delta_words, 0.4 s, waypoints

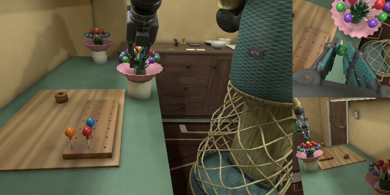R -27 163 578, -13 86 49, 99 7 14, 19. Camera 380, 1 46 89, 100 -2 0

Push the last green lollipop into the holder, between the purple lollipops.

R right 19 up 6 away 70 tipaway 11 close 8
